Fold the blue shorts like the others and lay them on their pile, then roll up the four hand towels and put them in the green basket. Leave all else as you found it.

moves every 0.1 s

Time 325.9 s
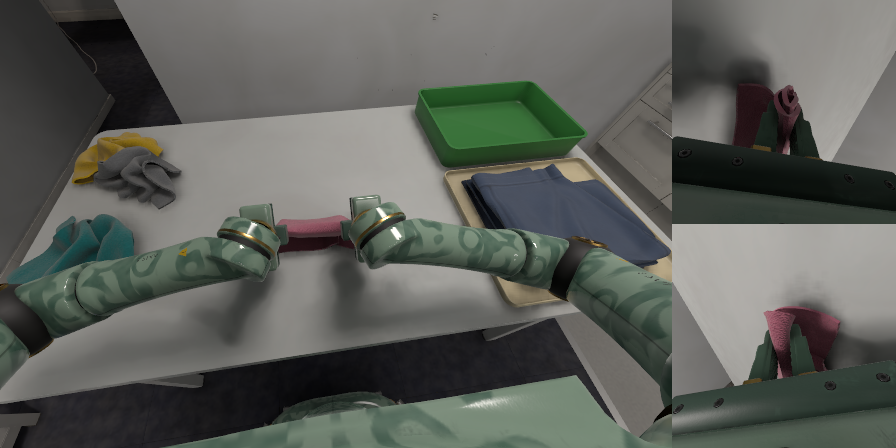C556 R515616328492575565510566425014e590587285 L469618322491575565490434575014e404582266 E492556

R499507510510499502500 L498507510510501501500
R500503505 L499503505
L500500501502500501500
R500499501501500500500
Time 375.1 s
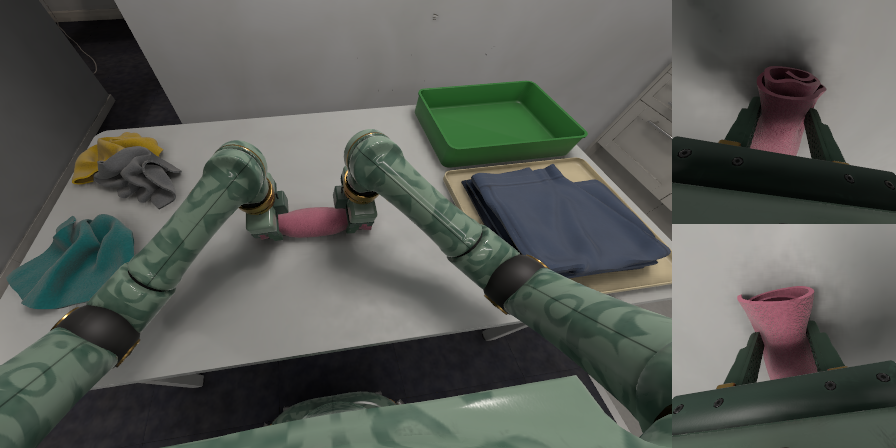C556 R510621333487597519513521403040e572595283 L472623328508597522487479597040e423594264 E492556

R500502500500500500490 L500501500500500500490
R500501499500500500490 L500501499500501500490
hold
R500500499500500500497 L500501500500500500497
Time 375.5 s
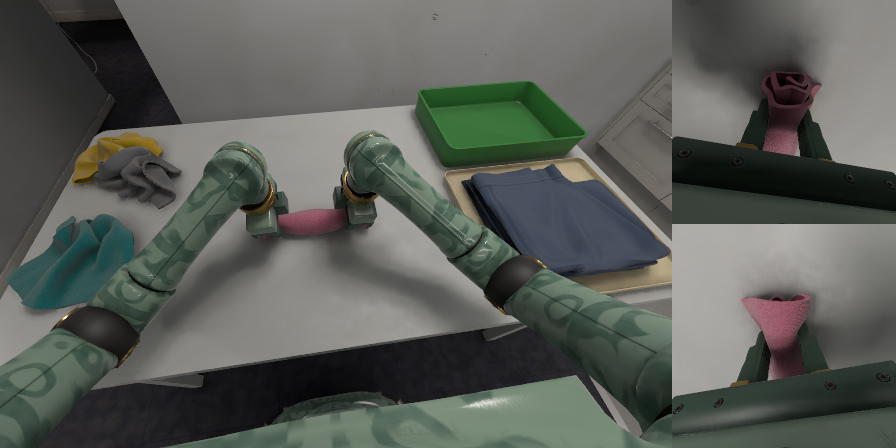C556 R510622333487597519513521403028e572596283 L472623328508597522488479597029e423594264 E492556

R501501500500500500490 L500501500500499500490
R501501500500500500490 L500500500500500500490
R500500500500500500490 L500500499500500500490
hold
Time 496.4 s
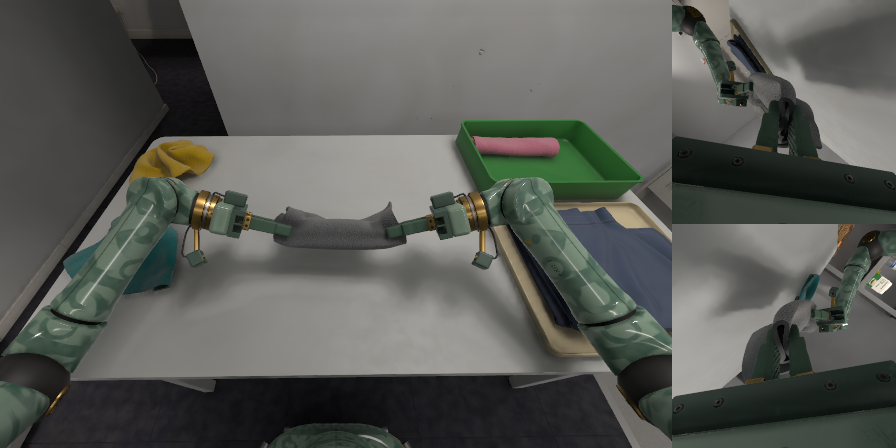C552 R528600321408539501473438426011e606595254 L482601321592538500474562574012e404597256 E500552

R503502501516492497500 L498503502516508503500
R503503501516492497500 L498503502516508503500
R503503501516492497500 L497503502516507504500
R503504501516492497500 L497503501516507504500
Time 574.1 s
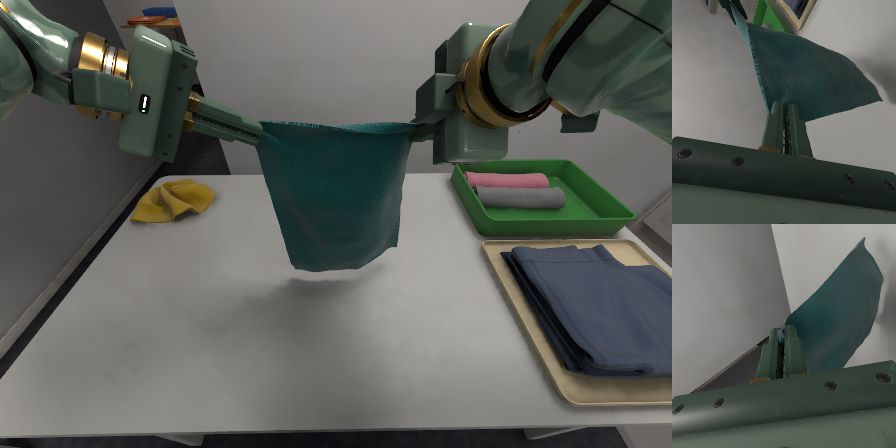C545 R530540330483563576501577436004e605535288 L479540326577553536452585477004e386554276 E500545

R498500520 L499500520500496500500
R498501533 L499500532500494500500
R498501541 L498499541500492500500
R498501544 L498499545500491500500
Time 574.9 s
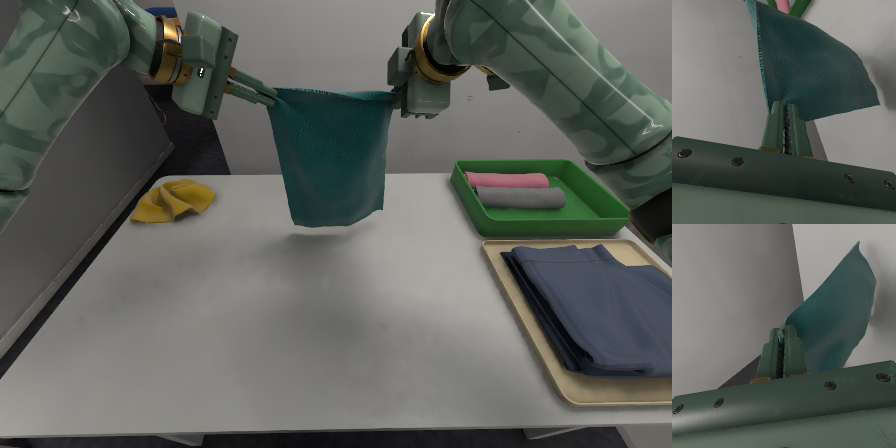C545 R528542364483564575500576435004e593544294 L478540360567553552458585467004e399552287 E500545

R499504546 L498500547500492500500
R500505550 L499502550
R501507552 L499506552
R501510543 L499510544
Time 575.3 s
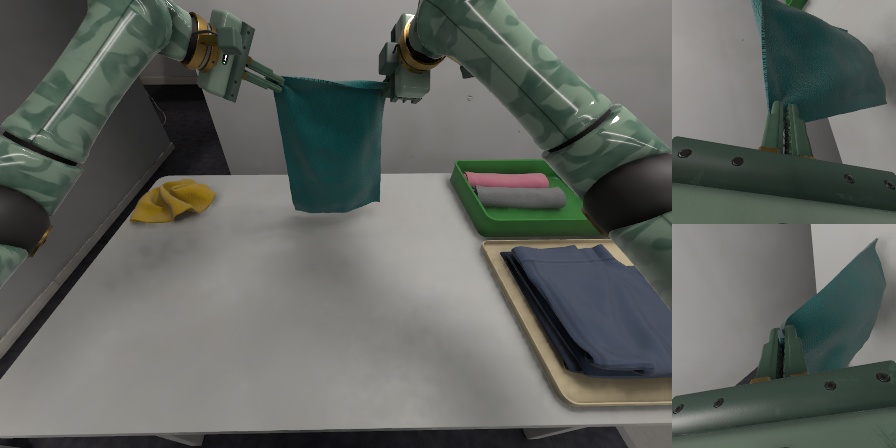C545 R528544385483565574500575434004e583544298 L478542382564554555460584464004e412549294 E500545

R501513528 L499514528
R501521503 L499523503
R500529481 L499530482
R500528466 L499527467501499500500
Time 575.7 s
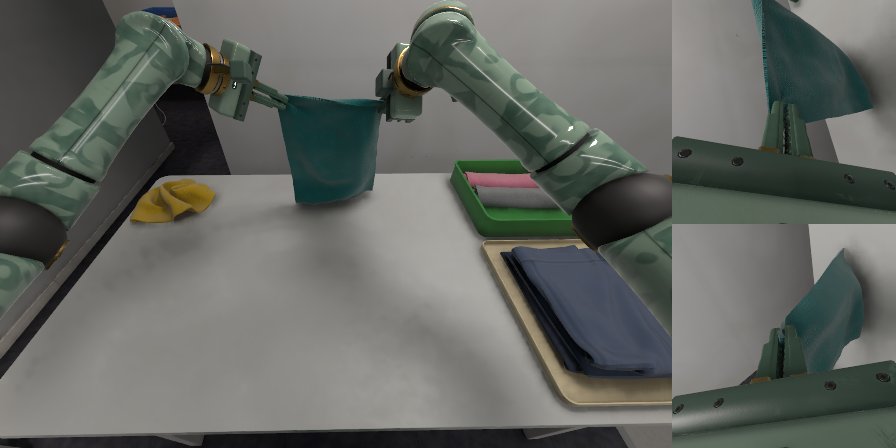C545 R528555385483563576499577436004e582549297 L478553381564553556460585465004e413554294 E500545

R500521459 L500521459
R500519457 L500520457502501501500
R500522459 L499523459503503503500
R500526462498500500500 L500526462504504504500e479522478
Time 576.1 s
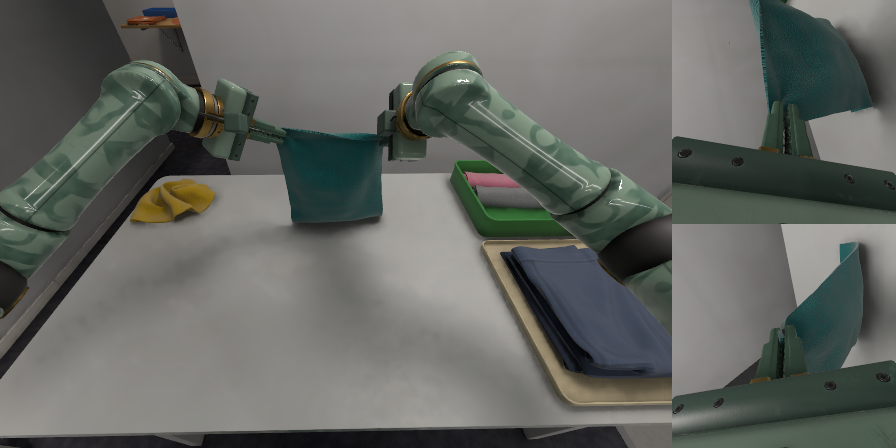C545 R528564368483563576499577436004e593558292 L478562364563553557457585469004e401563285 E500545

R500528464 L500528463504504505500e482521477
R500529464 L500529464505504505500
R500530464499500500500 L500530464505505505500
R500532465498500500500 L500532465505505505500
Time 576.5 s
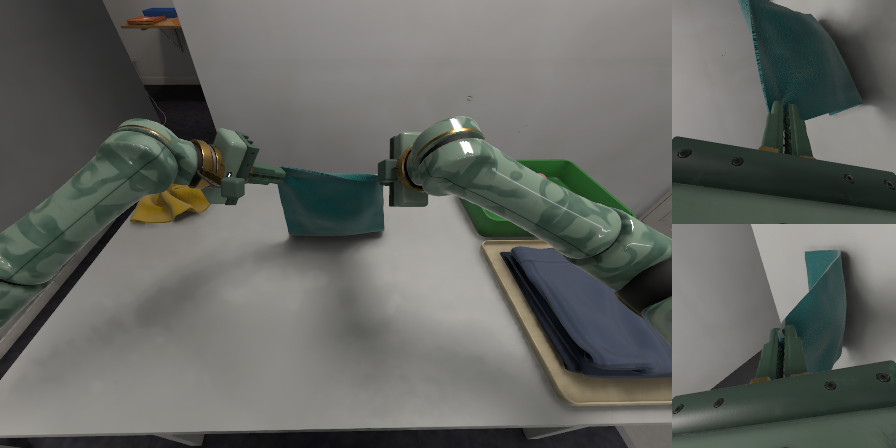C545 R528577353483564575500576435004e599566287 L478575349563553557450584478004e394572275 E500545

R500532466 L500533466505505505500
R500531465498500500500 L500532465505505505500
R500531465498500500500 L500531465505506506500
R500532465497500500500 L501531465505507508500
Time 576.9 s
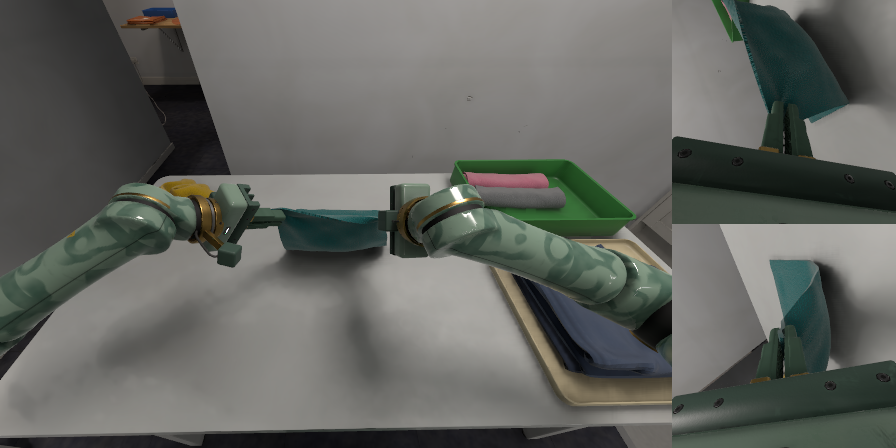C545 R528591338483566573500574433004e603574280 L478589335563553556442580489004e387578263 E500545

R500533465497501500500 L500533465506507508500
R500533465497501500500 L500533465506507508500
R500532465498500500500 L500532465506507508500
R500531465498500500500 L501531467506507508500
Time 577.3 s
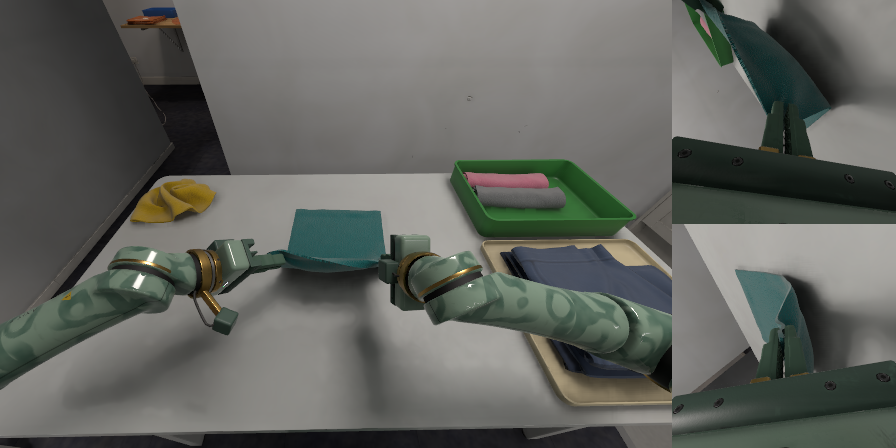C545 R528605323483569571500572430004e606582273 L478603320563556555432573503004e383582252 E500545

R500530466497500501500 L501530468506507509500
R500527468496500500500 L500528468506507510500
R500525469496500500500 L500526469507508510500
R500522470496500500500 L500524472507509511500
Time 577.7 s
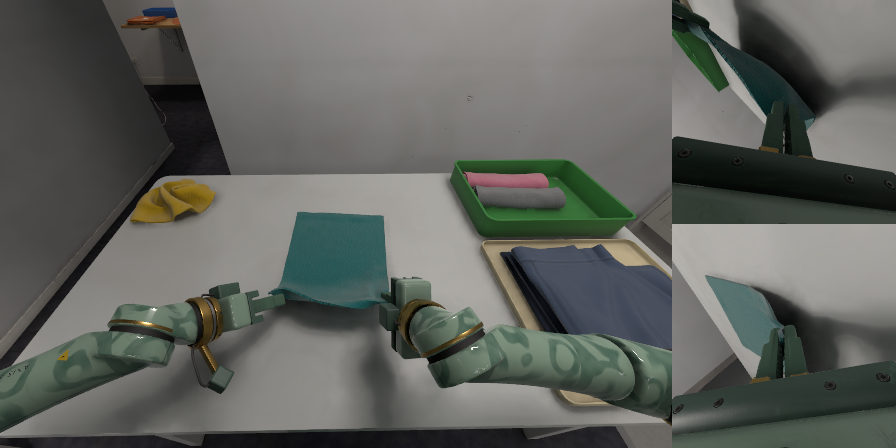C545 R528617310483572567499568427004e607589265 L478615307560559554424562518004e381584243 E500545

R500520472495500500500 L500522474507510511500
R500515479496500500500 L500516479506508509500
R500510486497500500500 L500511485504506506500
R500505492 L500506493
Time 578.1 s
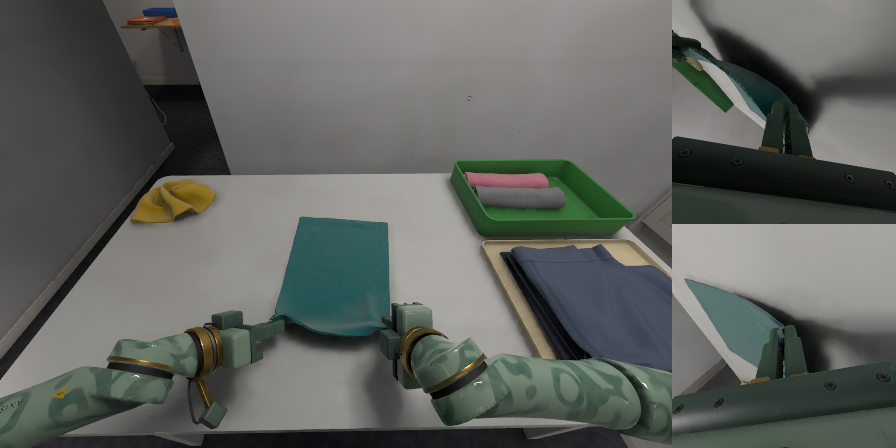C545 R528623302483575564500564424004e608592260 L478621299559561552420551531004e380585238 E500545

L500502498
hold
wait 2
R501501498499500500500 L499501497502501502500
R502502496498500500500 L498503493503503504500
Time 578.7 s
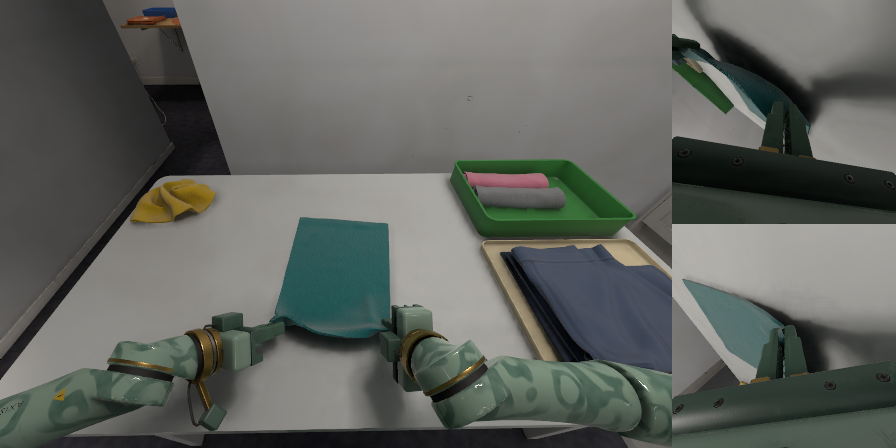C545 R528623302483576563500564423004e608592259 L478622298559562552419550532004e380585237 E500545

R502503494497500501500 L497505491503504505500
R502503494497500501500 L497504492503503504500
R502502497 L499502495
L500500498500501501500
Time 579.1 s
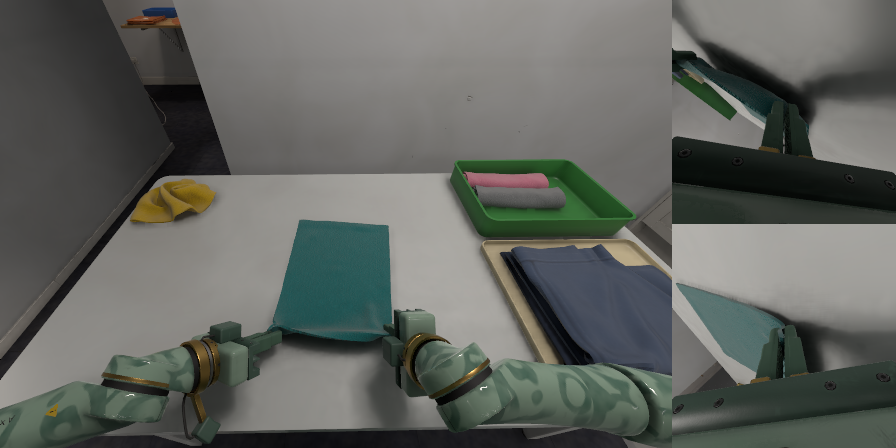C545 R528624300482578561499562421004e609592259 L477623295558563552418544537004e379584236 E500545

hold
L499500500
hold
R500499499500500500512 L499500500500500500512
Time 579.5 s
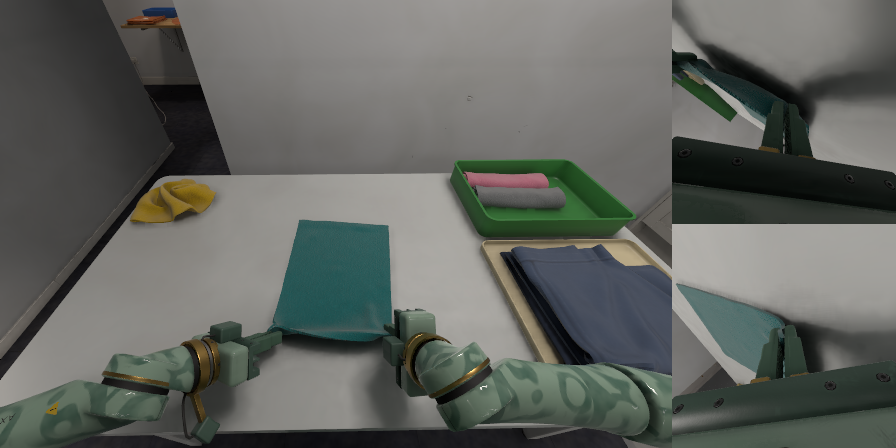C545 R528624300483578561499562421004e609592259 L477624295558563552419544537004e379584236 E500545

R501499499497499500500 L499499500500503500500
R501498498494499502514 L498498499500507500513
R504496498490497505500 L494497499498510499500
R509495496488496507505 L489496498496511498505
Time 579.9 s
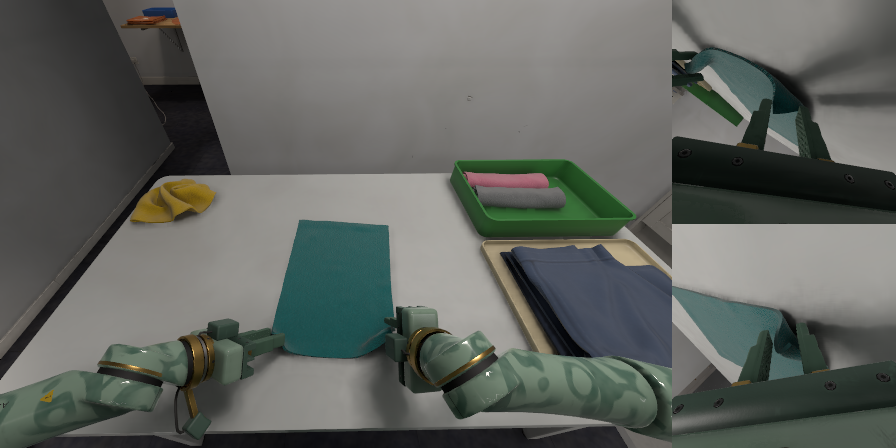C545 R529624299479582554499555416029e612589259 L475623295562563546422545544030e376579238 E500545

R517494495487495509500 L482494496495511497500
R522494495487495510503 L478493494494510496503
R520493496488497510500 L481492495493508496500
R514494497488500510500 L487493496493506496500
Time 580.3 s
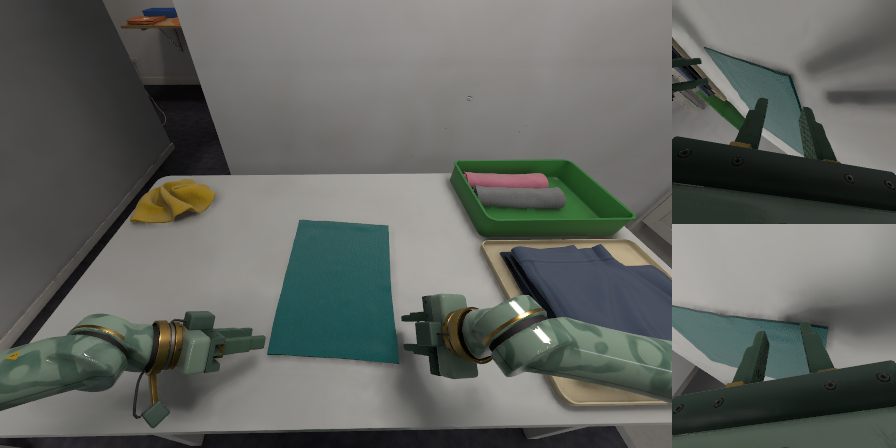C545 R537621297465586536499538408037e625576254 L467620294571563531431553550038e370564240 E500545

R507494499489505508500 L493494498492502497500
R503495500489510505500 L498495499492498498500
R502495499489512504500 L499496500492497499500
R502495499490513504500 L499496500492497499500
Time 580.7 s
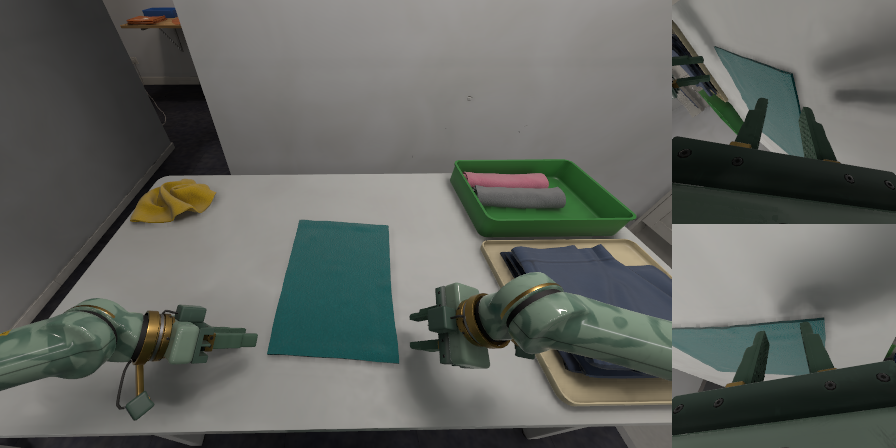C545 R539619297460588527484522404037e628572253 L465618293573564524433560543038e369560240 E500545

R502495499490513504500 L499496500492497498500
R501495499489513504500 L499496500492496498500
R501495500489513504500 L499496500492496498500
R501495499490512504503 L500496500492496498500
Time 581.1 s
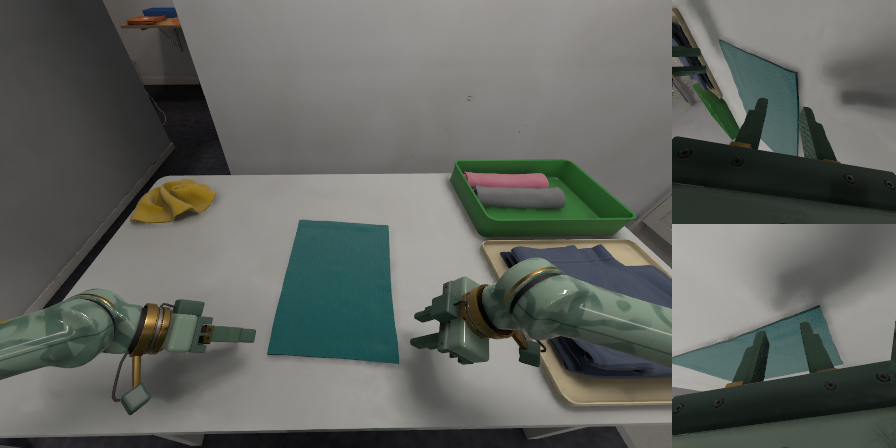C545 R539617297459589521464505407037e628570254 L465617293574565520433567532038e369560241 E500545

R501495499490512504500 L500497500492497499500
R501495499490512504500 L500497500492497499500
R501496499489513504500 L499496501492496498500
R500495499489513504500 L499496500492496498503
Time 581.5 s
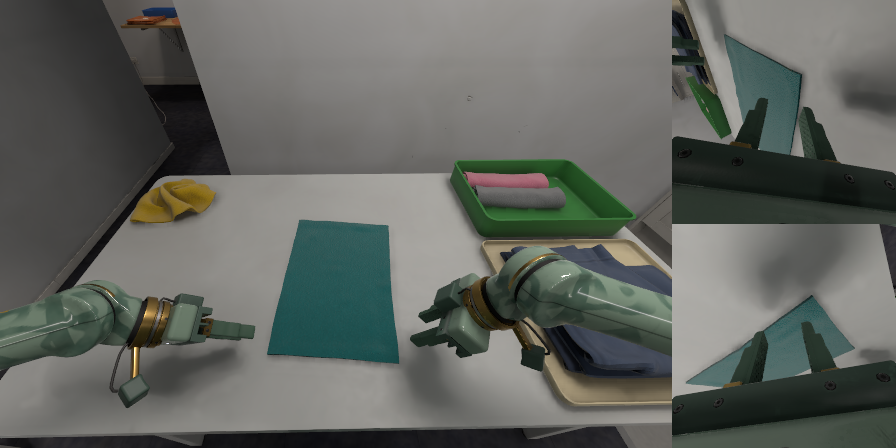C545 R540615296457589515448489415040e628569255 L465615293574565516433571520038e369559242 E500545

R500495499490512504500 L500497500492496498500
R500495499490512504500 L500497500492497499500
R500496499490513504500 L500497501492497499500
R500496499489513504500 L500497501492497498500
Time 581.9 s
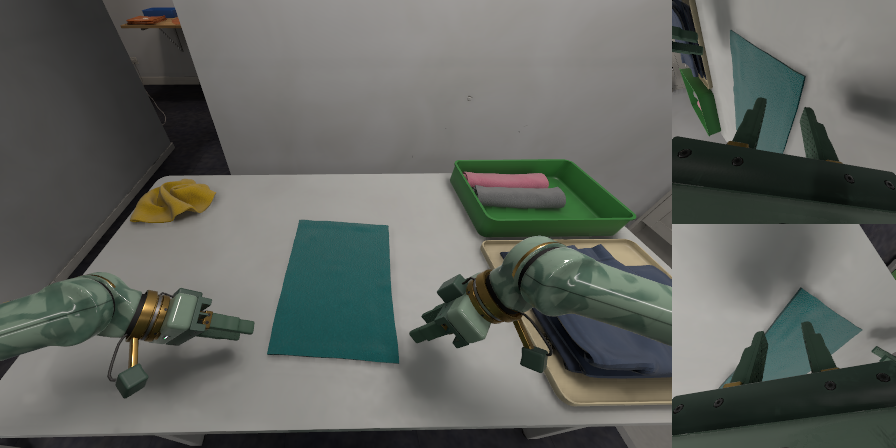C545 R540613296453588510434473430040e629567255 L464614294575566512433574507041e369559243 E500545

R500496499489512504500 L501497500492496498500
R500496499490512504500 L501498500492496498500
R500496499490513504500 L501498500492497498500
R500496499490513504500 L500497501492497499500
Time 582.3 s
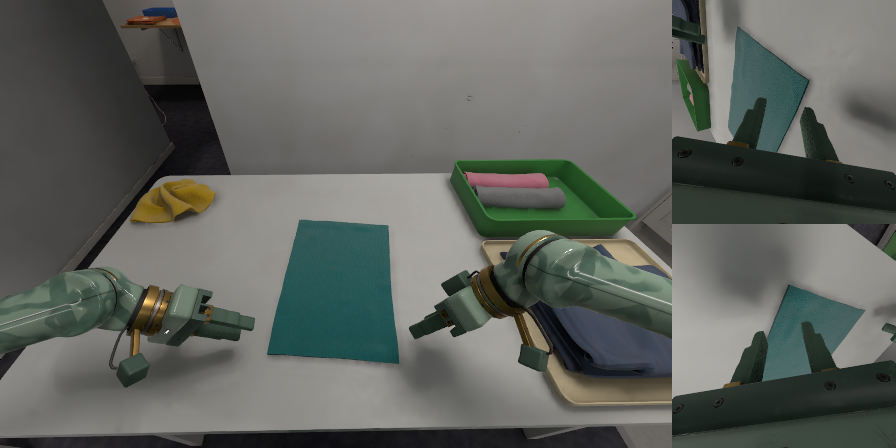C545 R540612296449586505425459449040e629566255 L465613294576564508436576495041e370560244 E500545

R500497500490513504500 L500498501491496499500
R499497500490513504500 L500498500491496498500
R499497499489512504500 L501498500492496498500
R499497500490511504500 L501498501493497499500
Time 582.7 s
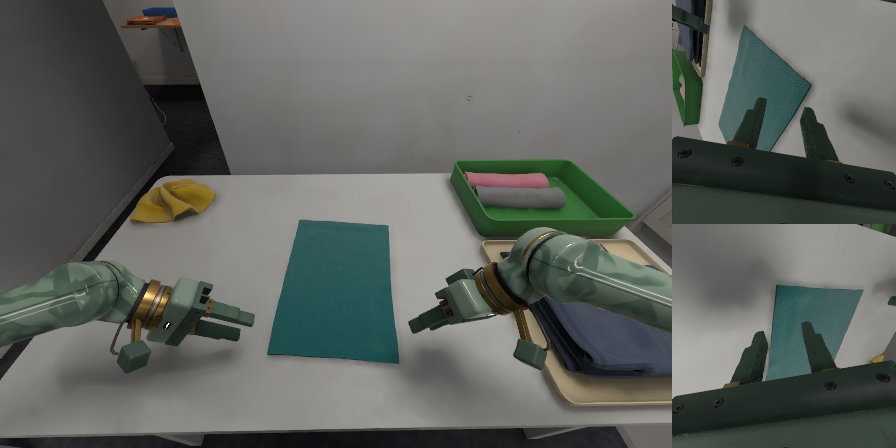C545 R540610296445583502420448471040e630565254 L465612294577564504438576481041e370560245 E500545

R500498500494507503500 L501499501496498499500
L500500500
hold
hold
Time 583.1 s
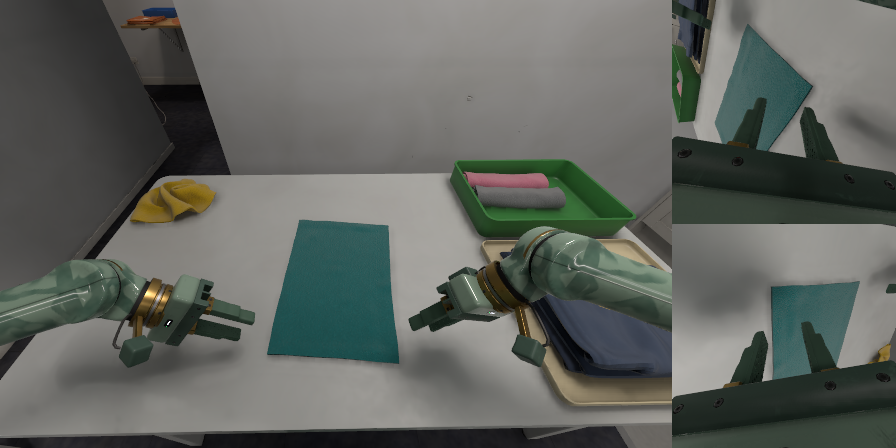C545 R540610296443582501420444479040e630565253 L465612295577563503439576477041e370560245 E500545

R500499500496506501500 L501499500496499500500
R499499500491511503500 L501499500493497499500
R499499500489512504500 L501499501492496498500
R500499499489512504500 L500499501491495498500
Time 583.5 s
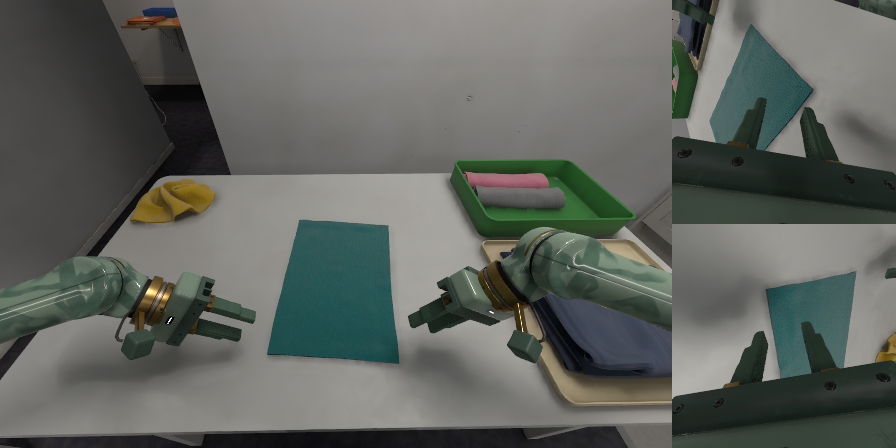C545 R539610296440580500420440495040e631565253 L465612295578562501441575469041e371561246 E500545

R500499499489512504500 L500499501490495499500
R499499499488511504503 L501499500490494499503e500497504
R499499500487511503500 L501499501490493498500
R499499500487511503500 L501500501489493498500
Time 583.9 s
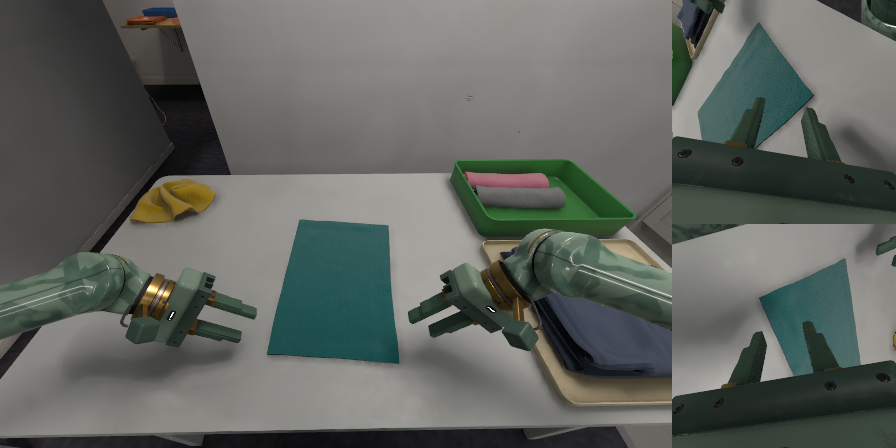C545 R539609296435576496425437520043e631565252 L466612295580560499446570453044e371560248 E500545

R499499499488510503500 L501500501489493498500
R499500499488510503500 L502500501490493498500
R499501500488511504500 L502500501490493498500
R498501500487511504500 L502500501489493499500
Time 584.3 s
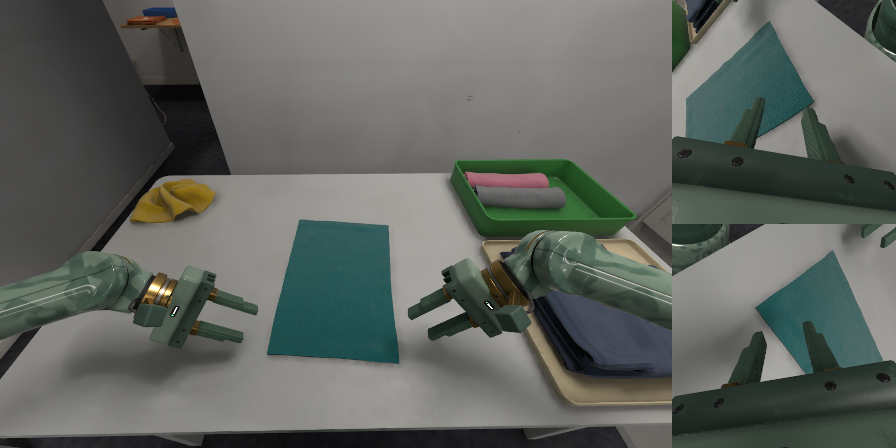C545 R539609296430572493433439542043e631565252 L466612296581558497454562437044e371561248 E500545

R499500500487510503500 L502500501489493499500
R499500500488510503500 L502500501490493498500
R498501500488511503500 L501500502490493498500
R498501500487511504500 L501500501489493498500
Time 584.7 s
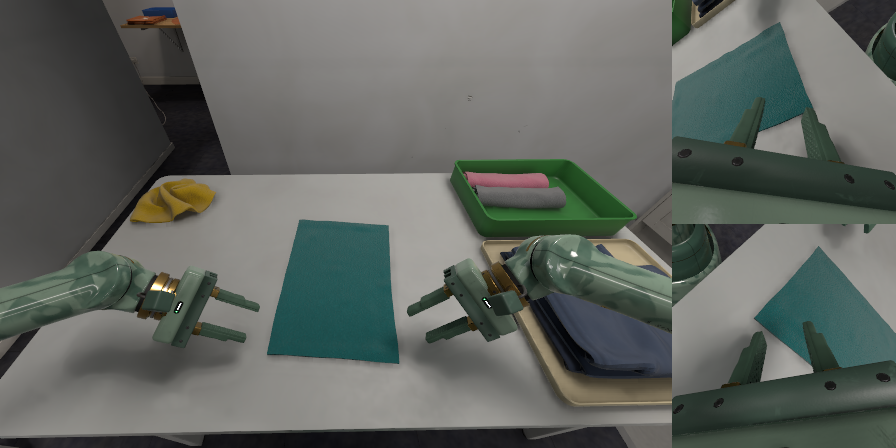C545 R538610296426567492444446563043e631565251 L467612297583556497462552423044e372561249 E500545

R499501501487511504500 L502501501489493499500
R499501501488511503500 L503501502489493499500
R498501501488511503500 L502501502490493498500
R498502500488510503500 L502501501490493498500
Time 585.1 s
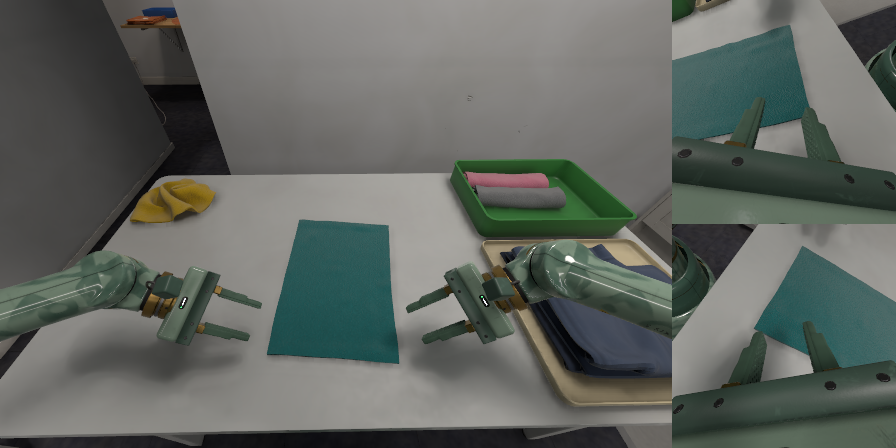C545 R537610296421561492459457581043e632566250 L468613298585553496472539412044e372562250 E500545

R498502500487510504500 L503501501489493498500
R498502501487511504500 L503501502489493498500
R498502502488511503500 L502501502490493499500
R498503501488511503500 L502502502490493499500
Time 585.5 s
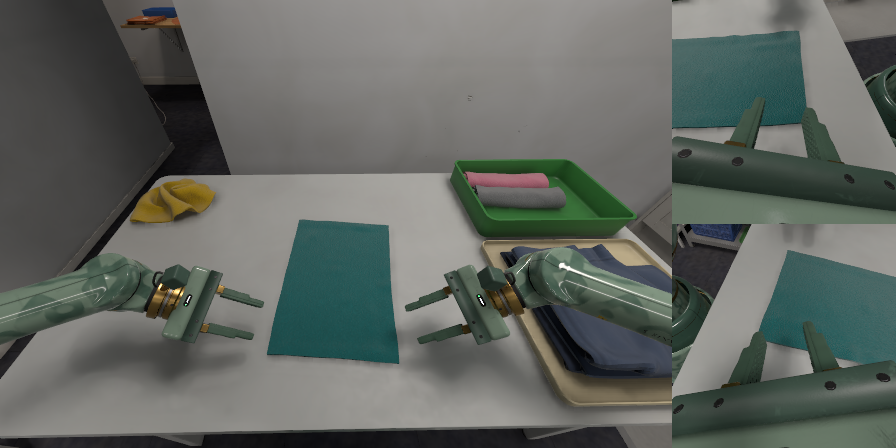C545 R536611297417555494475472593043e632567249 L469613298586551497482524405044e373563251 E500545

R498503501488511503500 L503502502490493498500
R498503501487511504500 L503502502489493498500
R498503501487511504500 L503502502489493499500
R498503501488510503500 L502502502490493499500
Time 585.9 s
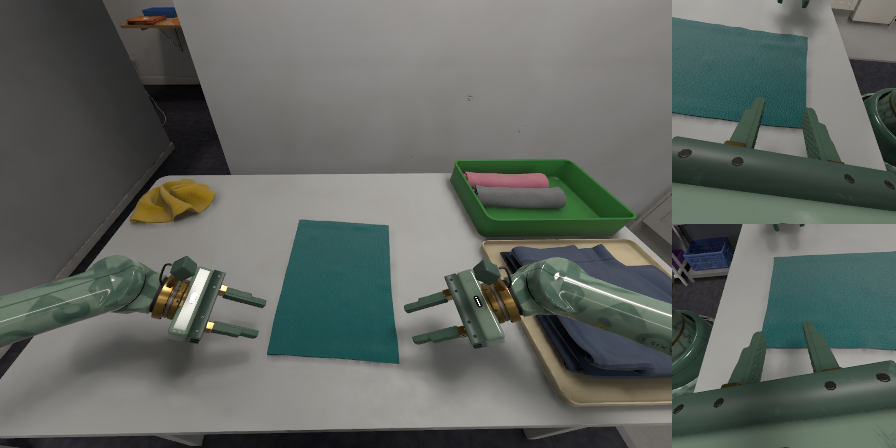C545 R535613297413549498491490599043e632568248 L470615299587549498493509401044e374564252 E500545

R499502501491508502500 L502502501492494499500
R499502501494506502500 L501501500494496499500
R500501500497503501500 L501500500
hold
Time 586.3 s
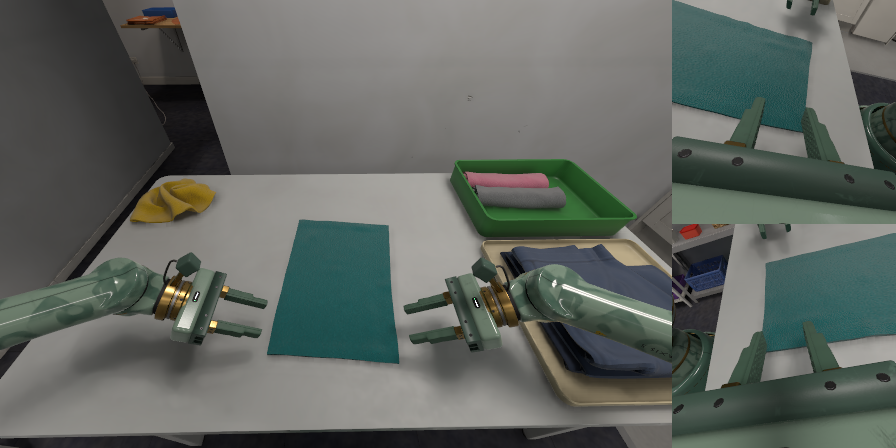C545 R535614298412547501501500600043e632568247 L471615300588547499499500400044e374564252 E500545

hold
hold
R495502497500501500500 L503502498
R490505494 L506505497500501499500
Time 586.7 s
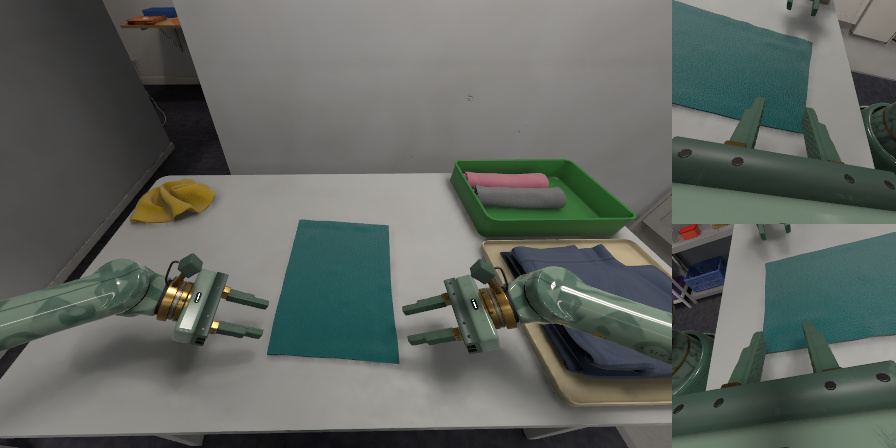C545 R534615297412547501501500600043e632568247 L472616299588547499499500400044e374564252 E500545

R485509492500502501500 L509509495500502498500
R483513492500503501500 L511513495500503499500
R484517493500503501500 L511517495500503499500
R487518495 L511518496
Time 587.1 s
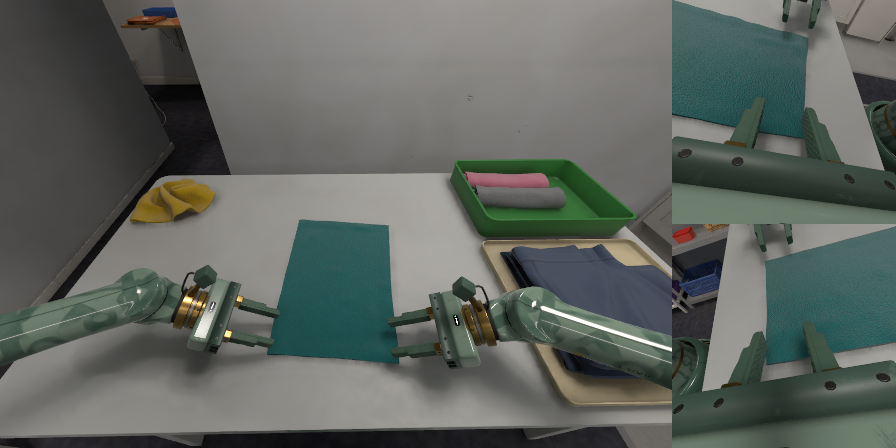C545 R527621295411546504505500600043e629573248 L476622298589545495495500400044e377569254 E500545

R490516497500502500500e494508503 L508516497
R494512498500501500500e496505503 L505511497
R498506499 L502506498
hold
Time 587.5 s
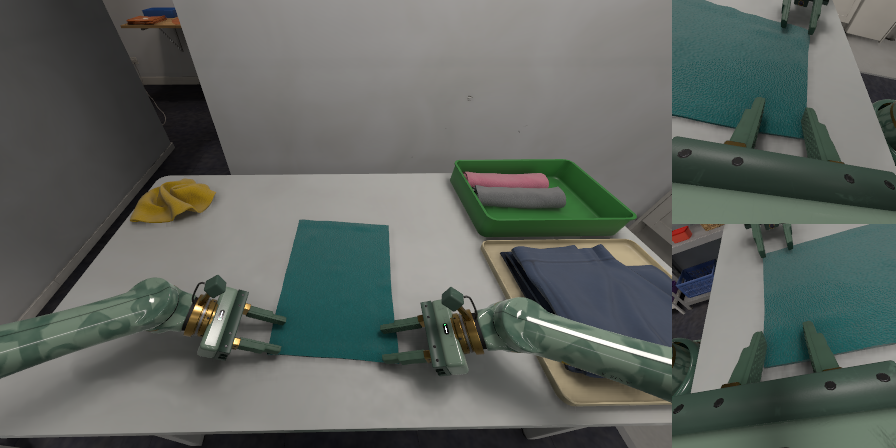C545 R525625294411545505506500600043e627576249 L478626297589545495495500400044e379573255 E500545

hold
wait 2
L500500500
R500502501 L500502501
R500503501 L500503501
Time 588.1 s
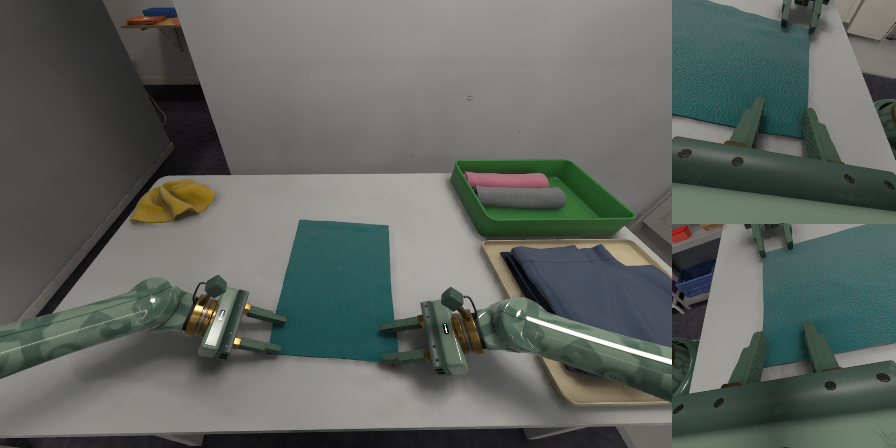C545 R525626294411545505506500600043e627576249 L478627297589545495495500400044e379573255 E500545

R500503501 L500503501
R500503500500500500497 L500502500500500500497
L500502500500500500508
R500502500500500500496 L500502500500500500504
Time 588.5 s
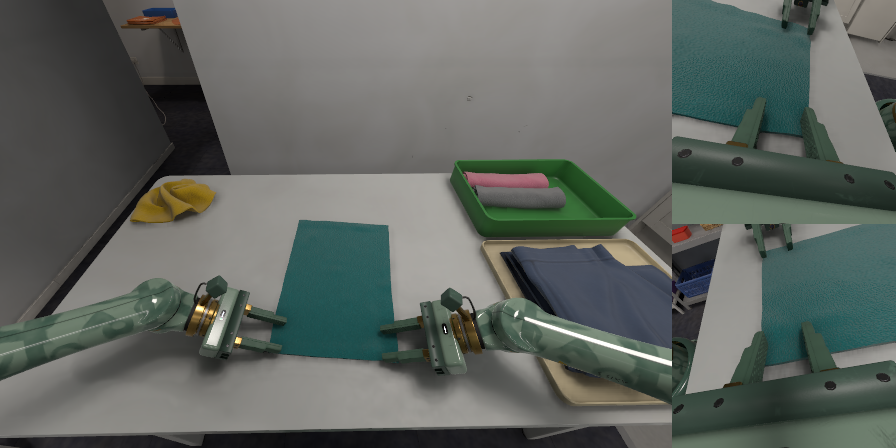C545 R525626295411545505506500600036e627577249 L478628297589545495495500400038e380574256 E500545

L500502500
hold
hold
R500503499
hold
R500502500
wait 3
R500502499500500499500
